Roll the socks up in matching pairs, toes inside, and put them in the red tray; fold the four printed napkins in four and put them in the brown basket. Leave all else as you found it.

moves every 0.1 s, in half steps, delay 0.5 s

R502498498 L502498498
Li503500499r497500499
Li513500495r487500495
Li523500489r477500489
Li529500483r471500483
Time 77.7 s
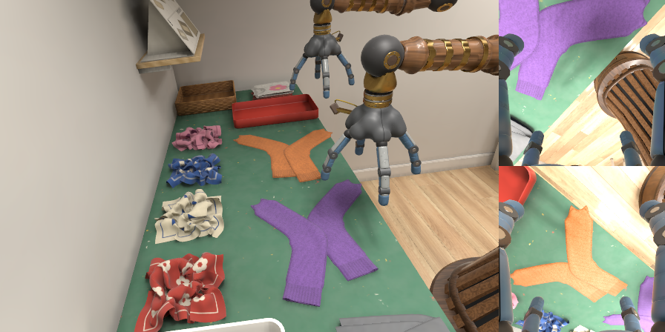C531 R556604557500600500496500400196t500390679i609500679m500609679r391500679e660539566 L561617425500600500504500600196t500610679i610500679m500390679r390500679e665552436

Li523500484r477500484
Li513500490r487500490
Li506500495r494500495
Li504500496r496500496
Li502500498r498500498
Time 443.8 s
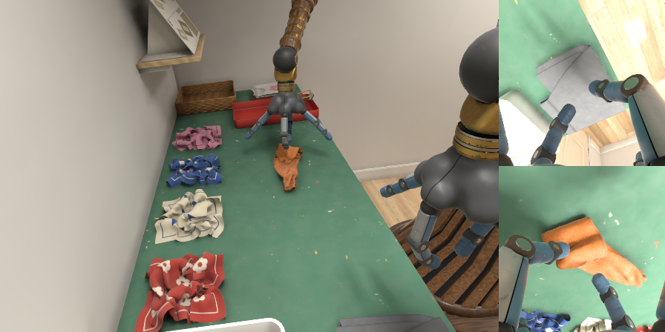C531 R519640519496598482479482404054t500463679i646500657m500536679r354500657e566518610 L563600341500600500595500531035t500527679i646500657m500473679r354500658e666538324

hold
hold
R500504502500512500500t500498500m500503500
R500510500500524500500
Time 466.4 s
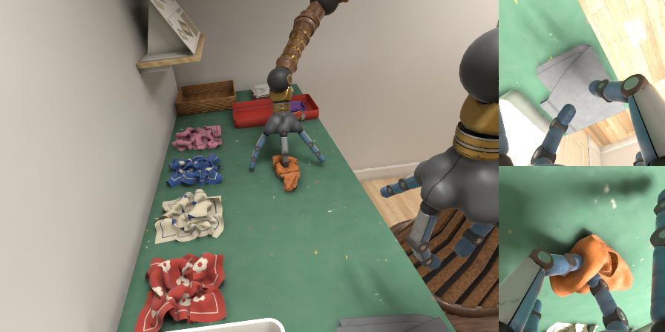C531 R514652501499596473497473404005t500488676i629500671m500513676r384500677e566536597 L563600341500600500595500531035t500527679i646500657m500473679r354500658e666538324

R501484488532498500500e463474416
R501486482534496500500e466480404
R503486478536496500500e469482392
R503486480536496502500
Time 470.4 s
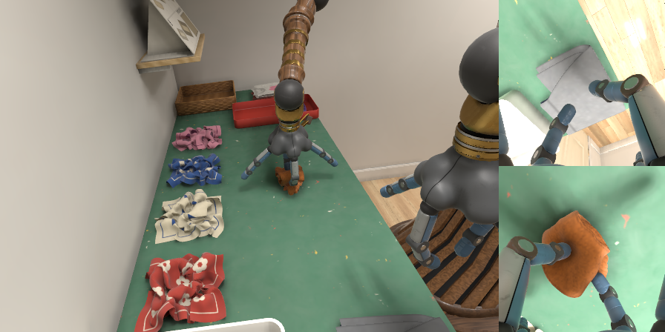C531 R516647474499600509510509401050t500465679i645500658m500535679r354500657e549526554 L563600341500600500595500531035t500527679i646500657m500473679r354500658e666538324

R502504500
R502506502
R502506502
Re498498494
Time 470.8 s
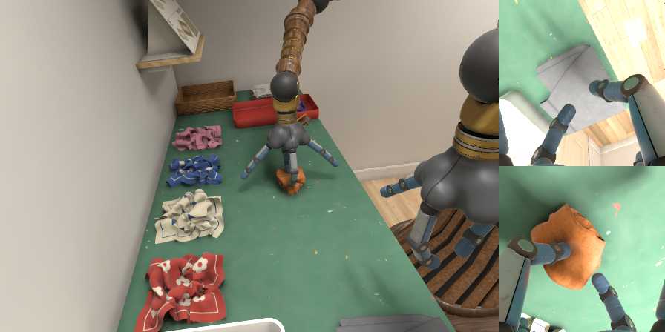C531 R516646472501599488509488401050t500465679i646500658m500535679r354500657e552531568 L563600341500600500595500531035t500527679i646500657m500473679r354500658e666538324

hold
hold
hold
hold
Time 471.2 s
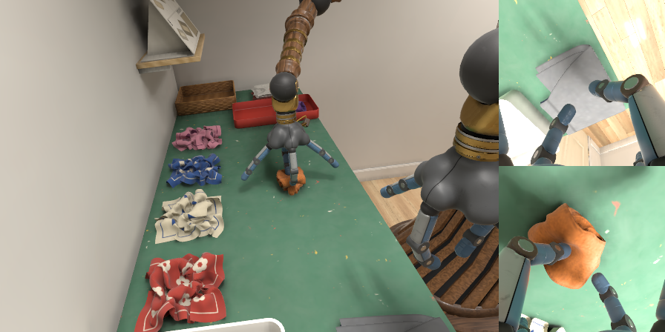C531 R516647472501599486509486401050t500465679i646500658m500535679r354500657e553532568 L563600340500600500595500531035t500527679i646500657m500473679r354500658e666538324

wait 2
R502490502
R502482502
R502478502
R502478502
R502478502
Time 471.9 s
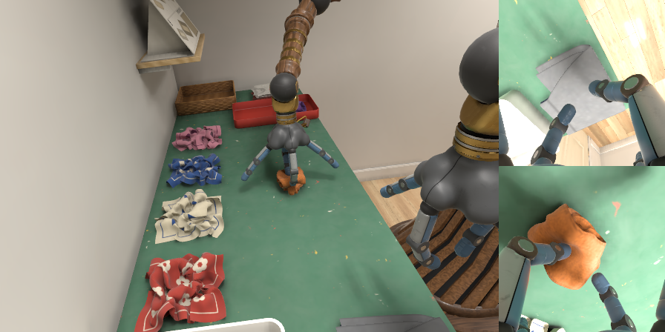C531 R516648472501599486509486401050t500466679i646500658m500535679r354500657e552531568 L563600340500600500595500531035t500527679i646500657m500473679r354500658e666538324

R502478502
R502478502
R502480502
R500488502
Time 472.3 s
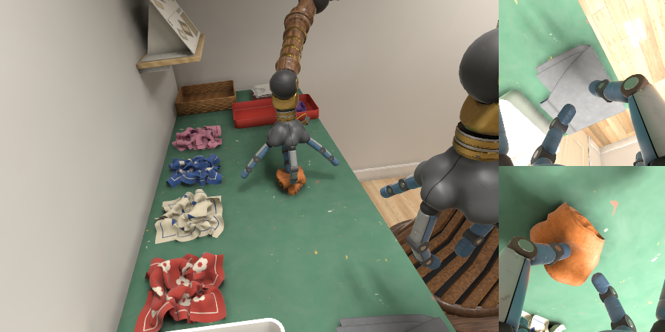C531 R516644472501599486509486401050t500465679i646500658m500535679r354500657e552529570 L563600341500600500595500531035t500527679i646500657m500473679r354500658e666538324

hold
R502498502
hold
R502498504t500497500m500503500
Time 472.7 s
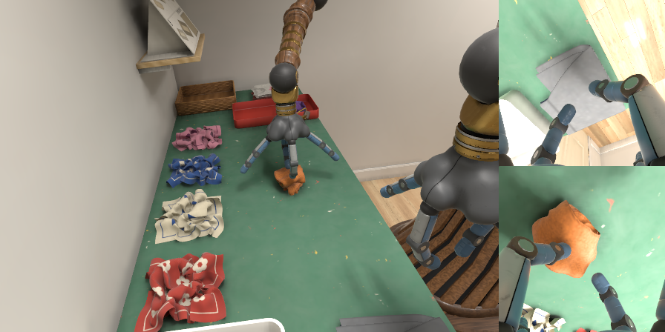C531 R516640472501599486509486401050t500465679i646500658m500535679r354500657e552527571 L563600341500600500595500531035t500527679i646500657m500473679r354500658e666538324

R501494514t500491500m500509500
R499490524t500491500m500510500e501490514
R500488528e501488518
R502490528500502500500e503492520
R502490528t500499500m500501500e503496518
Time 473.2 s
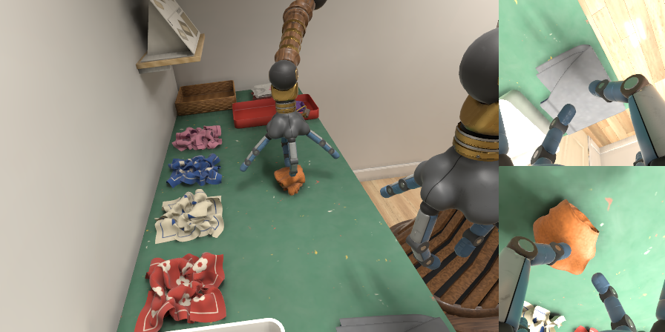C531 R516639472501599486509486401051t500465679i646500658m500535679r354500657e551527571 L563600340500600500595500531035t500527679i646500657m500473679r354500658e666538324

R500488528e503494518
R500490528e503494518
R498490528
R500488526500502500500
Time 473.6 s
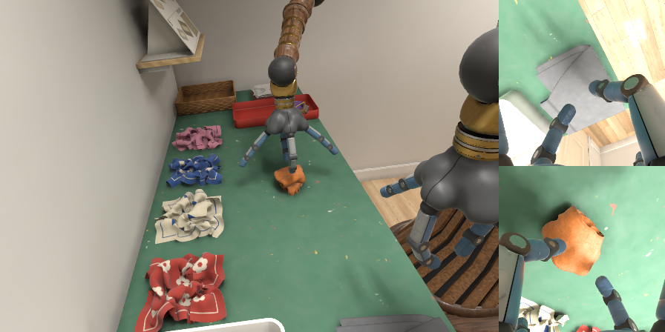C531 R516637478501599486508486401069t500456679i646500658m500545679r354500657e552525576 L563600341500600500595500531035t500527679i646500657m500473679r354500658e666538324

R502488526
R501494518
hold
hold
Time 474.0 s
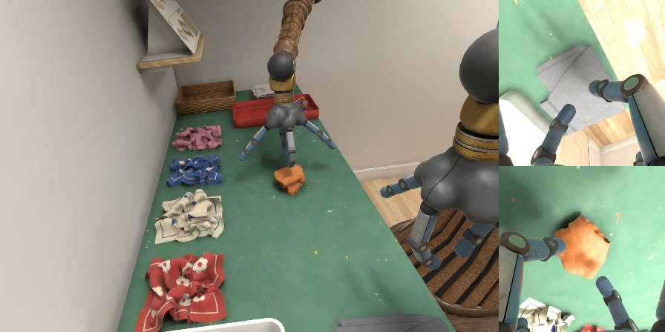C531 R515635483501599486508486401070t500455679i646500658m500545679r354500657e553523581 L563600340500600500595500531035t500527679i646500657m500473679r354500658e666538324

hold
R502510502494500500500t500502500m500498500
R504524504490500499500t500507498i497500503m500491497r504500503
R504528508488500499500t500502499i500500501m500497499r500500501
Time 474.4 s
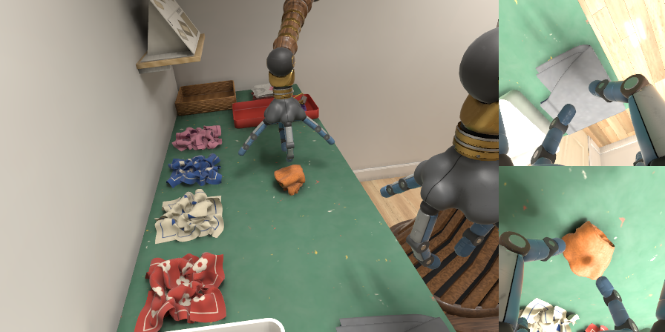C531 R515633487501599486507486401070t500455679i646500658m500545679r354500657e554522584 L563600341500600500595500531035t500527679i646500657m500473679r354500658e666538324

R502526506488500501500t500499501i501500500m500501501
R504526504t500497501e508520500
R504524502498500500500e501512490
R502522500
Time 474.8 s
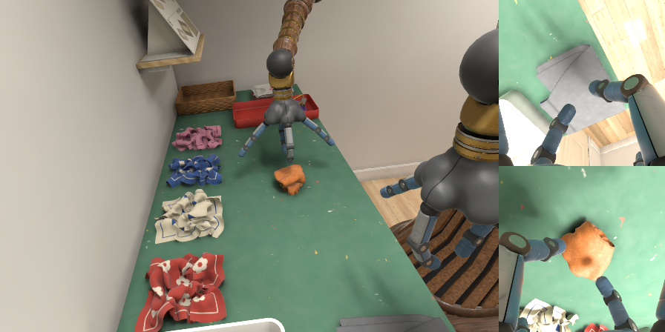C531 R515636487501599483507483402065t500458678i645500658m500542678r355500658e556525586 L563600340500600500595500531035t500527679i646500657m500473679r354500658e666538324

R502522502
R502522504
R502522504
R502522502
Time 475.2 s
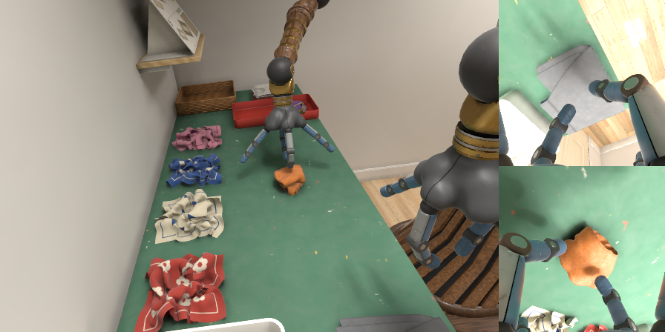C531 R516642487502597478507478403066t500457679i645500658m500543679r354500658e558529587 L563600341500600500595500531035t500527679i646500657m500473679r354500658e666538324

R502520500
R502516500
R500510502
R502508502
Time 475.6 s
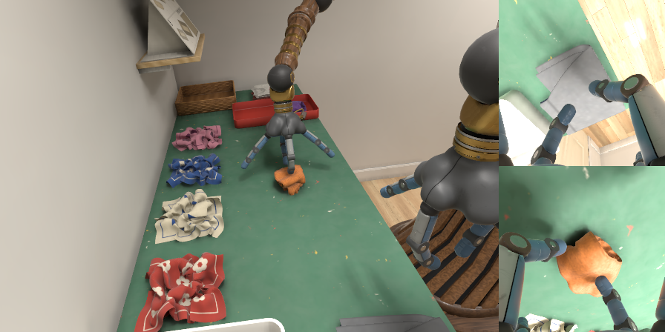C531 R516647487502597478507478403066t500457679i646500658m500543679r354500658e559533586 L563600341500600500595500531035t500527679i646500657m500473679r354500658e666538324

R502506502
R502504502
hold
hold
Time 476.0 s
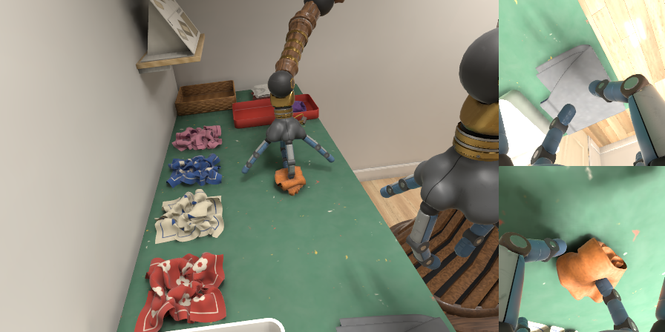C531 R516651487502597478507478403067t500457679i646500658m500543679r354500658e559535585 L563600340500600500595500531035t500527679i646500657m500473679r354500658e666538324

hold
R502498500498500500500t500505500m500495500
R502498498
R502500496498500500500t500505500m500495500
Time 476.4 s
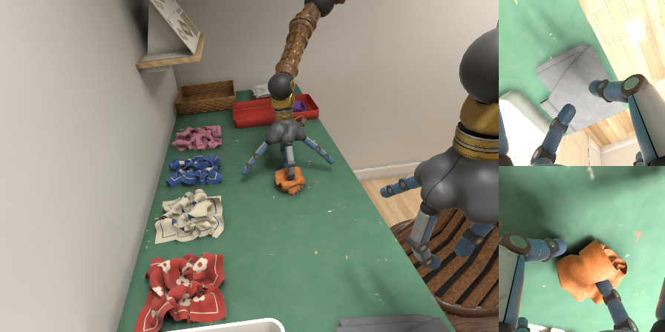C531 R516652487502597477507477403067t500457679i646500658m500543679r354500658e560536584 L563600341500600500595500531035t500527679i646500657m500473679r354500658e666538324

R502500496496500500500t500505500m500494500
R504500498t500504500m500494500
R502498498496500500500t500504500m500495500
R502500496t500505500m500494500e498500494
R502500496498500500500m500494500
R502500498496500500500t500505500m500494500
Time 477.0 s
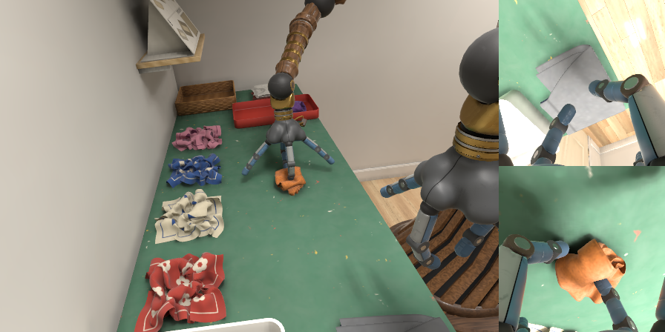C531 R516652486502597476507476403057t500463679i646500658m500539679r354500658e560537585 L563600341500600500595500531035t500527679i646500657m500473679r354500658e666538324

R502498498t500505500m500494499
R502498498496500500500t500505500m500494499
R502500496t500505500m500494499
R504502496496500498500t500505500m500494500
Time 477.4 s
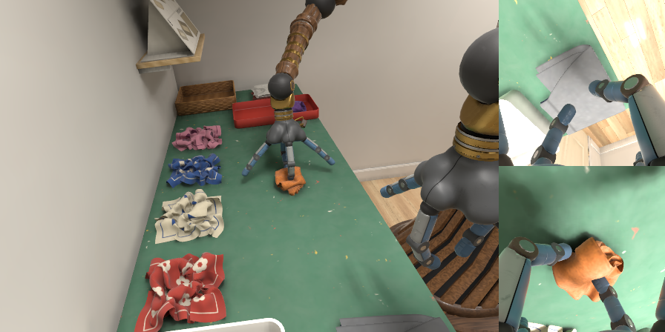C531 R516652484502596473507473404045t500468679i646500658m500533679r354500658e560537585 L563600341500600500595500531035t500527679i646500657m500473679r354500658e666538324

R504500496t500505500m500494500
R502500496496500500500t500505500m500494500
R502500496t500506499m500493499
R504500496496500500500t500506499m500493499
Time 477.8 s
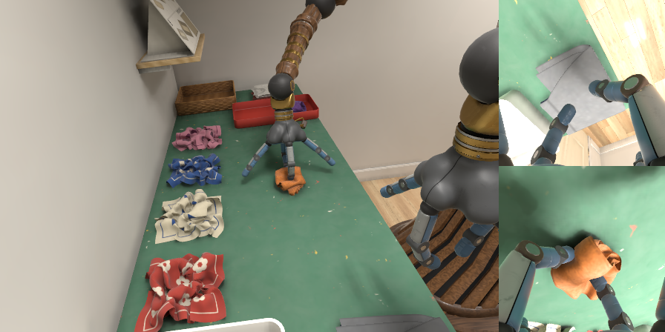C531 R516652483502596471507471405034t500474679i646500658m500528679r354500658e561538586 L563600341500600500595500531035t500527679i646500657m500473679r354500658e666538324

R504500496t500502499m500492499
R504502496496500500500
R504502494t500505498i499500501m500492496
R504502494496500498500t500512495i494500505m500487492r506500505
